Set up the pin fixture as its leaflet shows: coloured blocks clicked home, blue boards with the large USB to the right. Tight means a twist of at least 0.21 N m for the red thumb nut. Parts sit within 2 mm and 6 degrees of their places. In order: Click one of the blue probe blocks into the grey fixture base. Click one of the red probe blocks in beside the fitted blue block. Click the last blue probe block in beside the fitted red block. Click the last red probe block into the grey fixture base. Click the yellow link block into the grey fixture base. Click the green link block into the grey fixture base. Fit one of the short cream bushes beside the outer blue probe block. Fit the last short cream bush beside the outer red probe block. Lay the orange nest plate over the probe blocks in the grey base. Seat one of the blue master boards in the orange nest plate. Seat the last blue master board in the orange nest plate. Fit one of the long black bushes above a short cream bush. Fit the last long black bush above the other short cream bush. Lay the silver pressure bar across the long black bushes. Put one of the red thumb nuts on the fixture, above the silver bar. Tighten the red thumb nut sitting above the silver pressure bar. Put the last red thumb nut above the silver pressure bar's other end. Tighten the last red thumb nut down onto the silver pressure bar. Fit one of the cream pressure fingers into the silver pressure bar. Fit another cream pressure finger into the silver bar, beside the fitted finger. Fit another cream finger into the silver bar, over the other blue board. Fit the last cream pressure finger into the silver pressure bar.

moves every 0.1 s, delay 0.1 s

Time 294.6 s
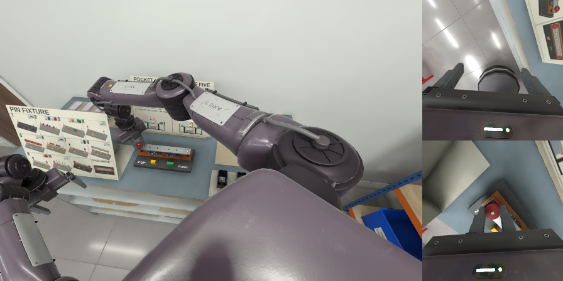C552 R421651361500600500567500574027e485561330 L374647299500600500565500576110e431606232 E451552

R502499498501500500511
hold
R502499498500499500500
hold
hold
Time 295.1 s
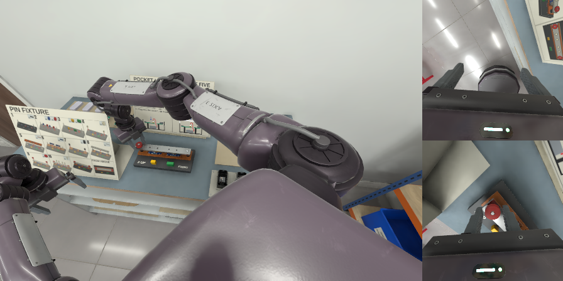C552 R421651361500600500567500574038e486561330 L374647299500600500565500576110e432606231 E451552

hold
R502498498500489500500
R502499498500469500500
R502499498501455500500
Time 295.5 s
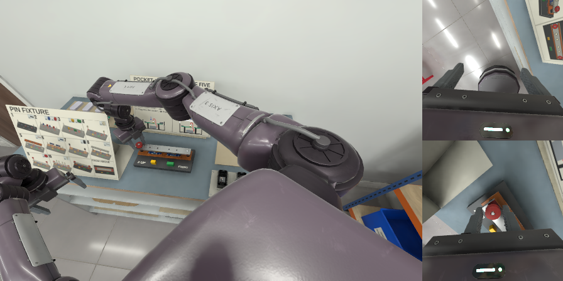C552 R421651361500600500557500582038e485561330 L374647299500600500565500576110e431606231 E451552

R503499498501450500500
R503499498500450500500e496492497
R502498498500450500500
R502498498500451500500
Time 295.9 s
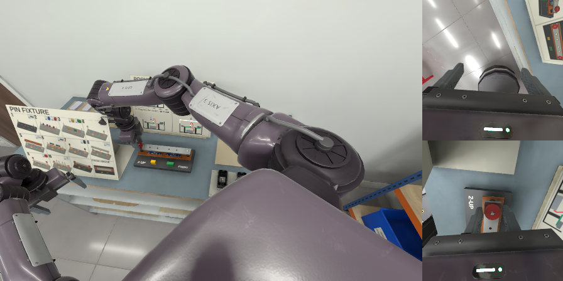C552 R421650361500600500476500597038e485556331 L374647299500600500565500576110e432606231 E451552

R502499498500451500500
R502499498500462500500
R502499499500482500500
hold
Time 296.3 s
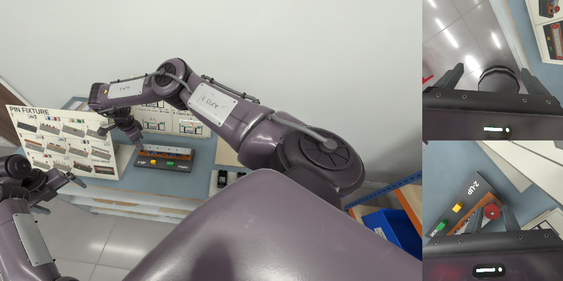C552 R421650361500600500430500571038e485553331 L374647299500600500565500576110e432606231 E451552

R502499498500500500500
R502499498500500500484
hold
hold
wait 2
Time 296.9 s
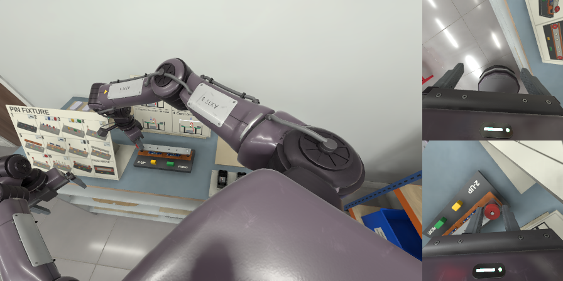C552 R421650361500600500429500571029e485553331 L374647299500600500565500576110e432606231 E451552

hold
R502499498500512500500
R502499498500532500493
R502499498501545500504
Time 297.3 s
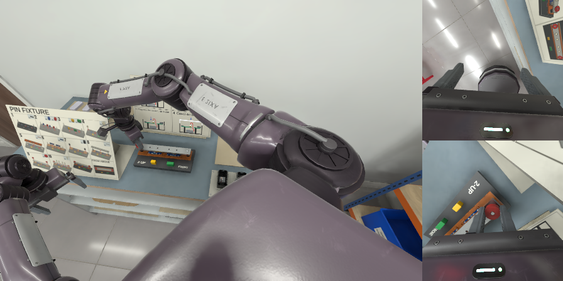C552 R421650361500600500435500576027e485554331 L374647299500600500565500576110e432606231 E451552

R502499498501549500500
R502499498500550500500
R502499498500550500500
R502499498501550500500
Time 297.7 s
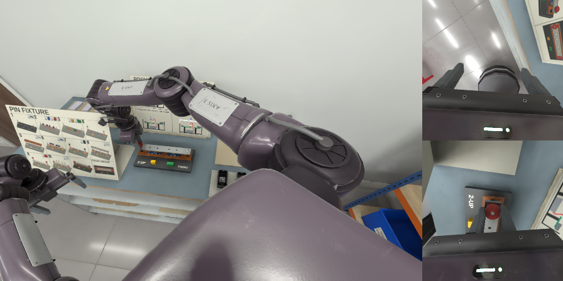C552 R421651361500600500501500600027e485558331 L374647299500600500565500576110e432606231 E451552

R502499498501549500500e496507494
R502499498500538500500
R502499498500518500500
hold
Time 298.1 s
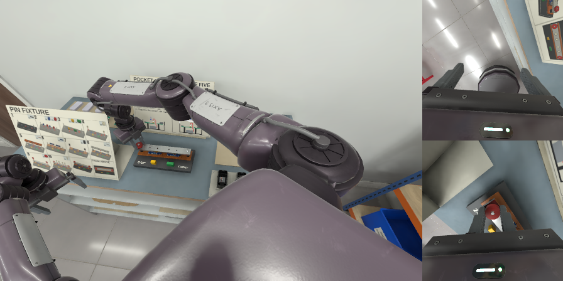C552 R421651361500600500566500575027e485561330 L374647299500600500565500576110e431606231 E451552

hold
R502499498501500500511
hold
hold
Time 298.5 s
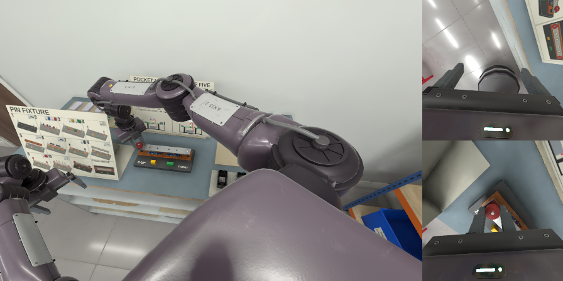C552 R421651361500600500567500574027e485561330 L374647299500600500565500576110e431606231 E451552

hold
hold
hold
R503499498500496500500
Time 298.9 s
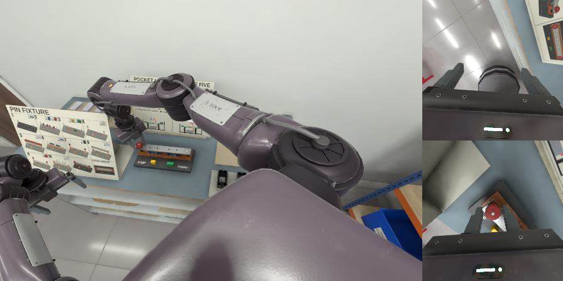C552 R421651361500600500567500574038e486561330 L374647299500600500565500576110e432606231 E451552

R503499498500479500500
R503499497500460500500
R502498497500452500500
R502498498500451500500e495492496
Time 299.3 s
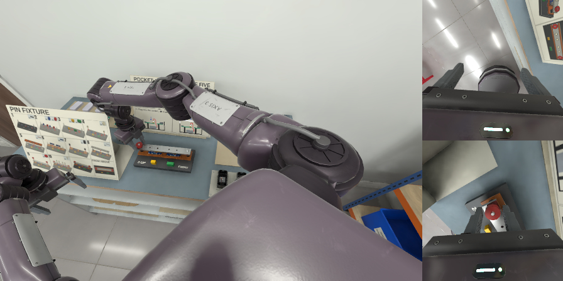C552 R421651361500600500541500591038e485560330 L374647299500600500565500576110e432606231 E451552

R503499498500450500500
R503499498500450500500
R502499498500450500500
R502499498500454500500
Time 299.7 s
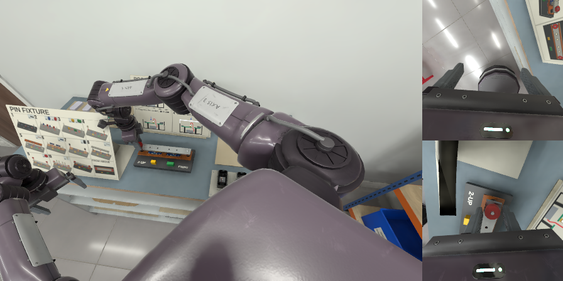C552 R421651361500600500467500594038e486556331 L375647299500600500565500576110e432606231 E451552

R502499498500472500500
hold
R502499498500499500500
R503499499501500500484
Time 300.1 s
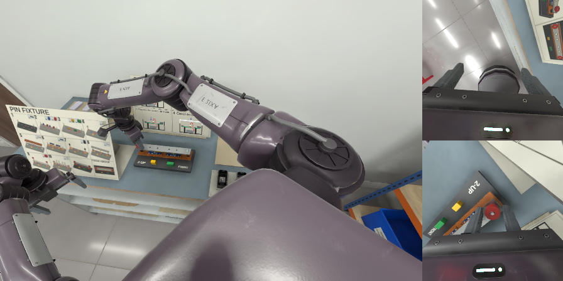C552 R421651361500600500430500571038e485554331 L374647299500600500565500576110e432606231 E451552

hold
R502499498
hold
hold
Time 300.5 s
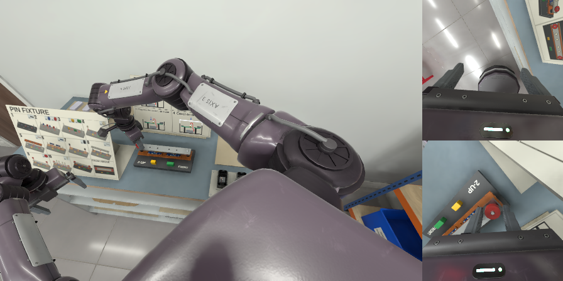C552 R421651361500600500429500571028e485554331 L374647299500600500565500576110e432606231 E451552

hold
R502499498500502500500
R502499498500513500492
R502499498500525500500
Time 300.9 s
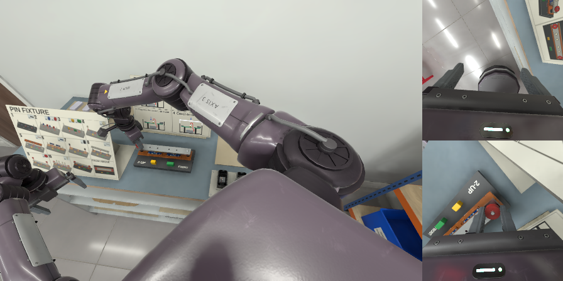C552 R421651361500600500436500576027e485554331 L374647299500600500565500576110e432606231 E451552

R502499498500530501500
R502499498500531501500
R502499498500530500500
R502499498500528500504
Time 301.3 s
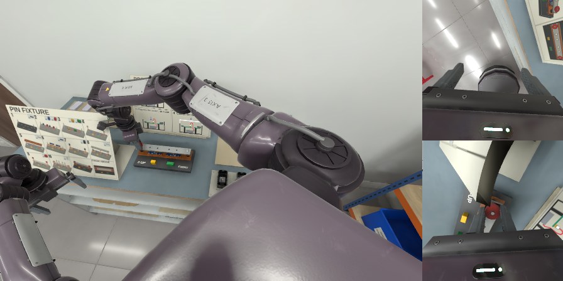C552 R421651361500600500471500596027e486556331 L374647299500600500565500576110e432606231 E451552

R502499498500527500500
R502499498500528500500e494504494
R502499498500529500500
R502499498500529500500
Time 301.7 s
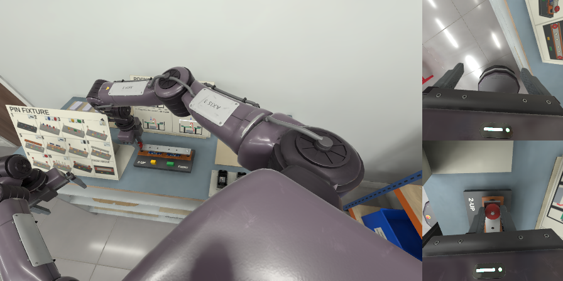C552 R421651361500600500516500599027e485558331 L374647299500600500565500576110e431606231 E451552

R502499498500529500500
R502499498500529500490
R503499498500529500500
R503499497500527500500
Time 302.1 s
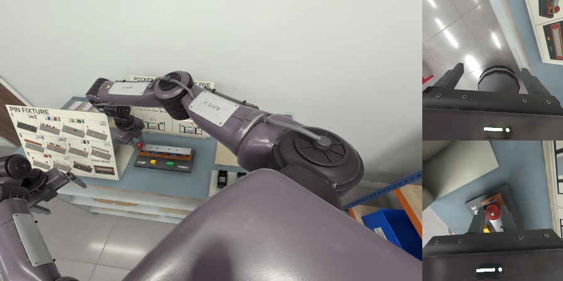C552 R421651361500600500551500586029e485560330 L374647299500600500565500576110e432606231 E451552

R503499497500517501500
hold
hold
hold
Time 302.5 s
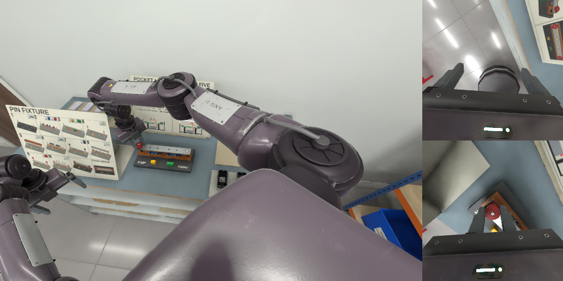C552 R421651361500600500567500574028e486561331 L375647299500600500565500576110e432606231 E451552

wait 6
R503499496
hold
hold
R502498498500500500500
hold
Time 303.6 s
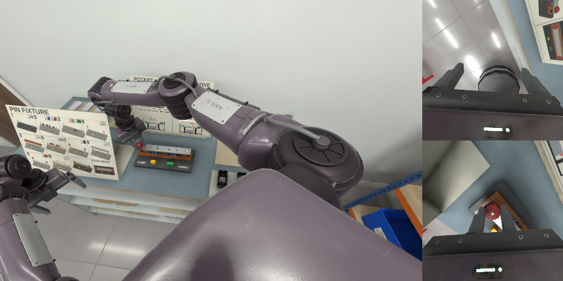C552 R421651361500600500567500574028e487561331 L375647299500600500565500576110e432606231 E451552

hold
hold
hold
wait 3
R502499498500500500510
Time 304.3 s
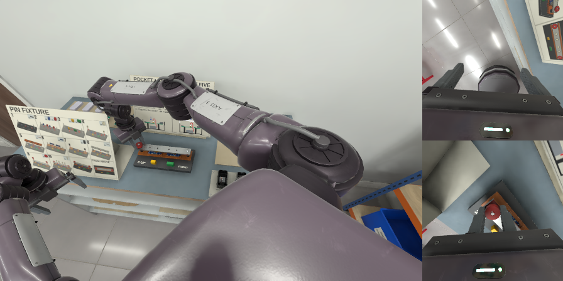C552 R421651361500600500567500574028e486561331 L374647299500600500565500576110e432606231 E451552

hold
hold
hold
hold
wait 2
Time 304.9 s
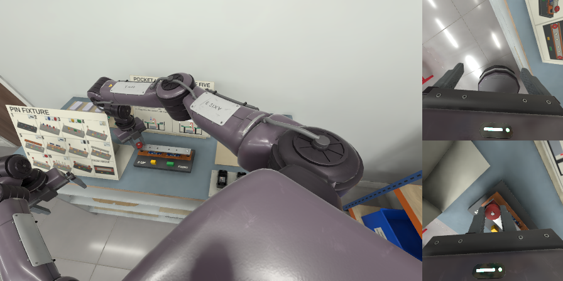C552 R421651361500600500567500574028e485561330 L374647299500600500565500576110e431606232 E451552

hold
hold
hold
hold
hold
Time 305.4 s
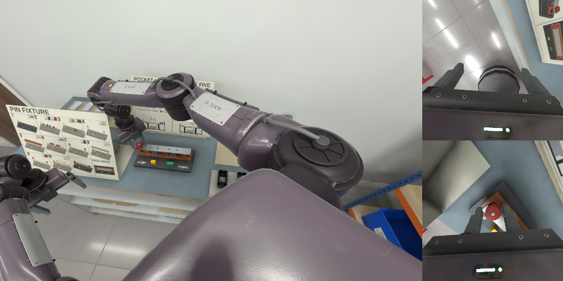C552 R420651361500600500567500574038e486561330 L374647299500600500565500576110e432606231 E451552

R503499497500484500500
R504499496500468500500e496494499
R503499497500463500500e495491498
R503498498500463500500
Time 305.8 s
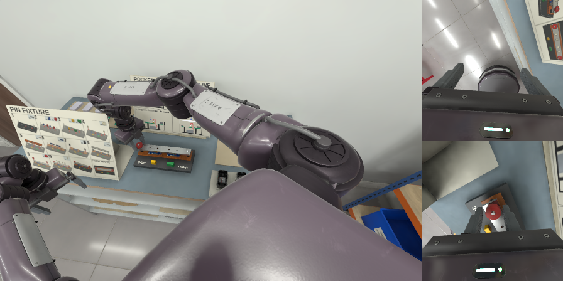C552 R421651361500600500535500594038e486558331 L374647299500600500565500576110e432606231 E451552

R502498497500463500500
R502499498500465500500
R502499498501478500500
hold
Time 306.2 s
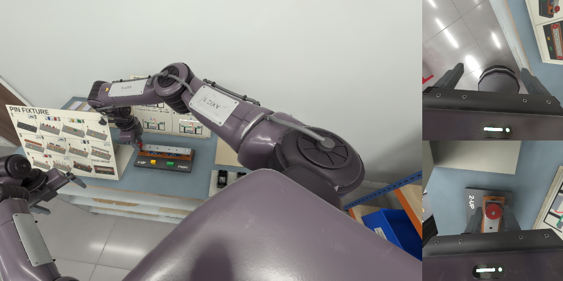C552 R421650360500600500488500599038e486555331 L374647299500600500565500576110e432606231 E451552

hold
R502500498500501500484
hold
R502499498500500500500
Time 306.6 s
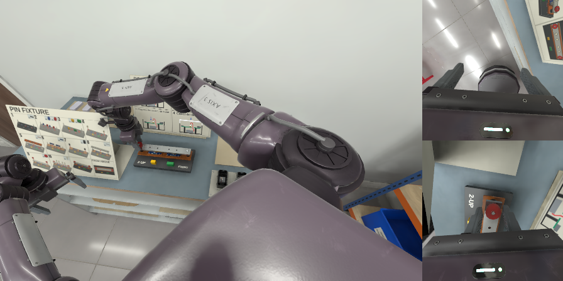C552 R421651360500600500488500599038e486555332 L374647299500600500565500576110e432606231 E451552

hold
hold
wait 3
R503499497500500500490
hold
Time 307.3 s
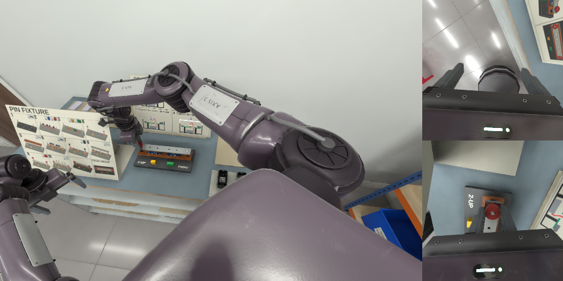C552 R421651360500600500488500599028e486555331 L375647299500600500565500576110e432606231 E451552

hold
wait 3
R503499497500511500500
R503499497500521500500
R503499497499516500500
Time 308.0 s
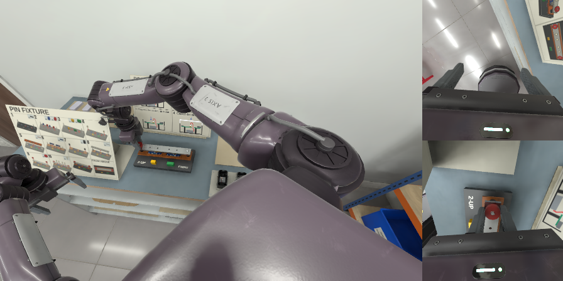C552 R421651360500600501504499600028e487556332 L375647299500600500565500576110e432606231 E451552

R502499497499506500500
R502499497500501500504
hold
hold
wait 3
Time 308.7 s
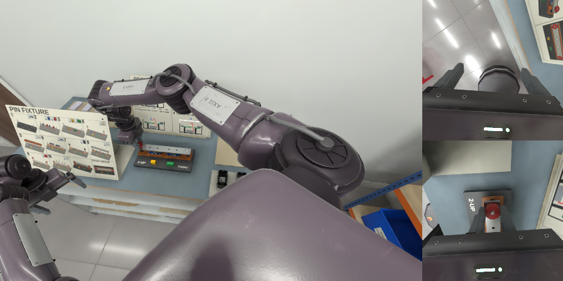C552 R421651360500600500509500600027e486557332 L374647299500600500565500576110e432606231 E451552

hold
R502499497500512500500
R502499497500522500500
R502499497499517500500
R503499497499508500500
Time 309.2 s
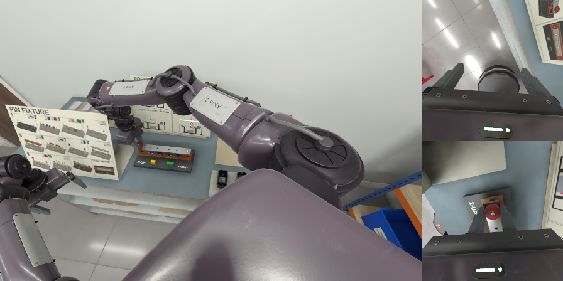C552 R421651360500600500527500596028e486558331 L375647299500600500565500576110e432606231 E451552

hold
hold
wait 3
R503499497500501500510
hold
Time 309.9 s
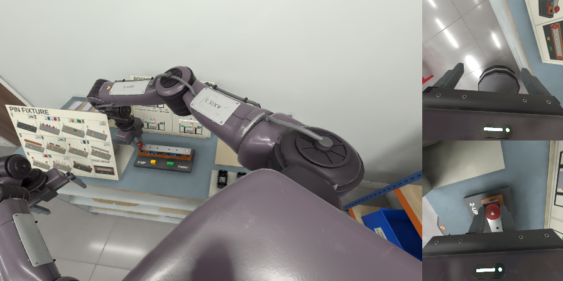C552 R421651360500600500528500596028e486558331 L375647299500600500565500576110e432606231 E451552

hold
hold
hold
hold
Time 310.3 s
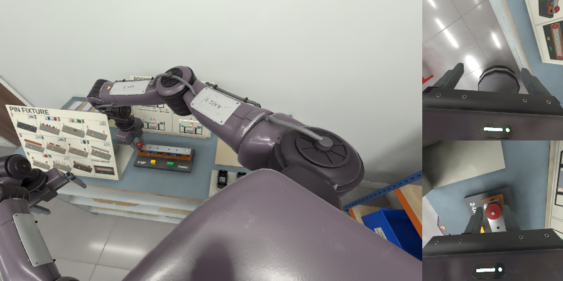C552 R421651360500600500529500596038e486558332 L375647299500600500565500576110e432606231 E451552

hold
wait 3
R502498499
hold
hold
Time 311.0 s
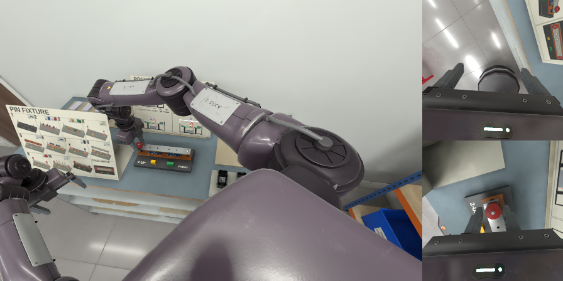C552 R421651361500600500529500596038e486558331 L374647299500600500565500576110e432606231 E451552

hold
R504490498
R508482498500500500508
R521481499500498500500
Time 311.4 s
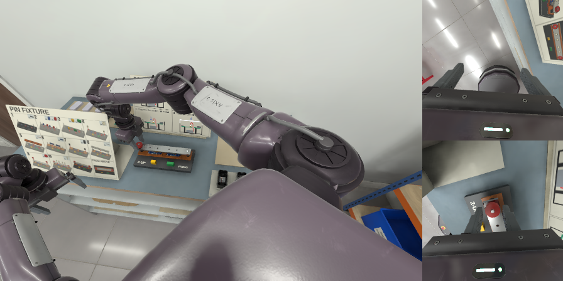C552 R421648361500600500529500596038e487557332 L375647299500600500565500576110e432606231 E451552

R535484499500495500500e536482526
R547490499500492500500e545482527
R553497498500489500500e548487523
R555501497499486500500
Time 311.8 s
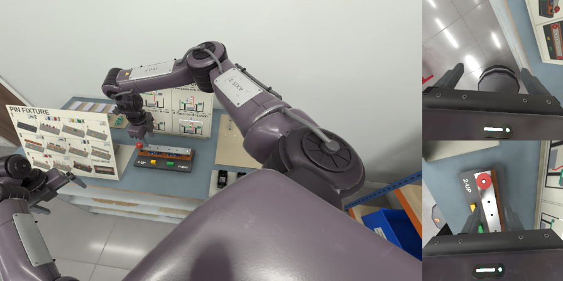C552 R437643361500600501520499598046e503550343 L374647299500600500565500576110e432606231 E451552

R555503497499484499500
R554503498500483499500
R554503498500481500500
R554502498500480500500
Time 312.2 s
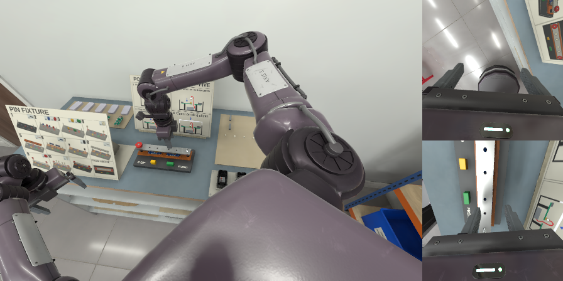C552 R464644360499600500491500600046e533546351 L374647299500600500565500576110e431606231 E451552

R554503498500479499500
R554503499500477499500
R554503499500476500500
R554503498500476500500
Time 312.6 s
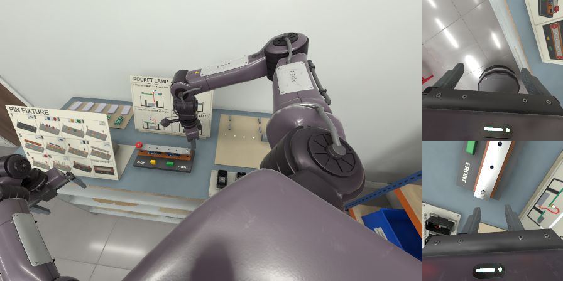C552 R485646360500600500462500593046e549547350 L374647299500600500565500576110e431606231 E451552

R554503498500476499500
R554503498500475499500
R554503498500474500500
R554503498500474500500
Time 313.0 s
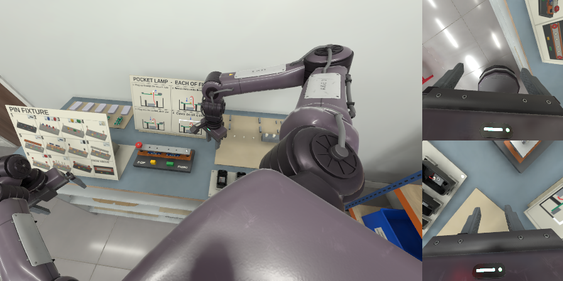C552 R508647360500600500431500572046e572550342 L374647299500600500565500576110e431606231 E451552

R554503499500474500500
R554504498500475499500
R553503498500475499500e531504467
R553503499501475500500e527496467
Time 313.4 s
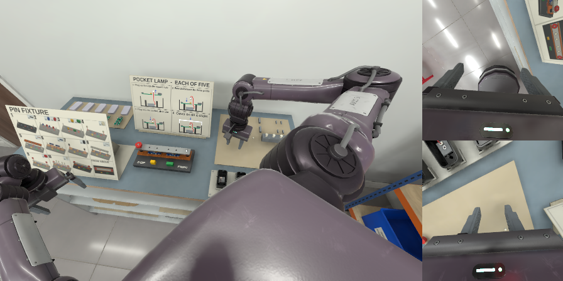C552 R532649359500600500409500541046e591556327 L374647299500600500565500576110e430606232 E451552

R554503499501476500500e523491468
R554502498500477499500
R554502499500478500500
R554503499500479500500
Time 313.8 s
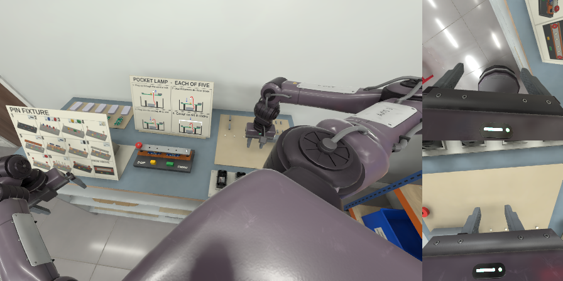C552 R559651359500600500400500502046e603552308 L374647299500600500565500576110e430606232 E451552

R554503499501481500500e510494476
R554503499501482500500e507494480
R554504498500484500500e505493485
R552505498500486500500e503492490
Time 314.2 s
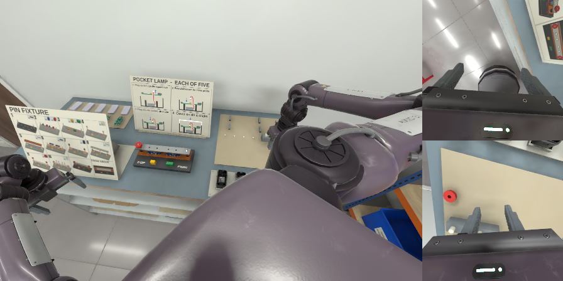C552 R579653359500600500402500478046e607549300 L373647299500600500565500576110e430605232 E451552

R550507498501488500500e501495494
R543511498501491499500e500498499
R533514499500494499500e500502503
R519516499500497500500
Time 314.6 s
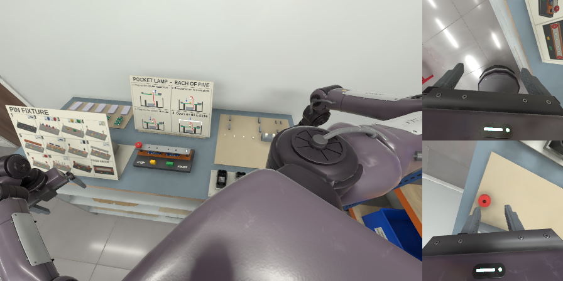C552 R600657359500600500407500463046e608547296 L373647299500600500565500576110e430606232 E451552

R507515499
R502508499
hold
hold
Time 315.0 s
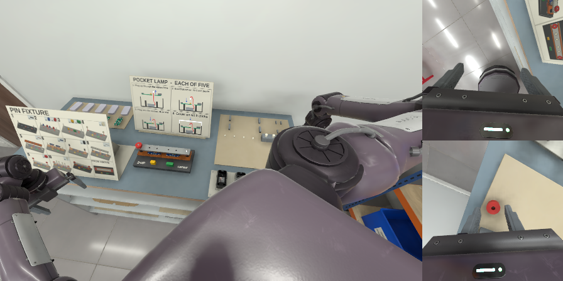C552 R603663359500600500408500461046e607549298 L373647299500600500565500576110e430605231 E451552

hold
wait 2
R499500499
R497500499
hold
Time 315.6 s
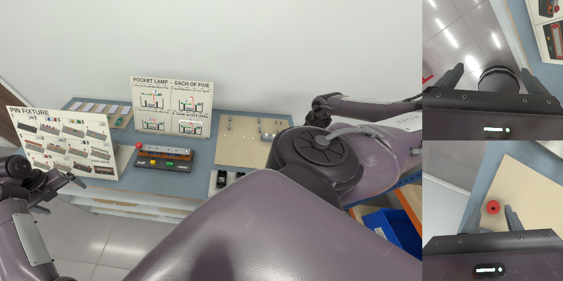C552 R603663359500600500408500461046e607549299 L373647299500600500565500576110e430606232 E451552

hold
hold
R501504499
R501509499
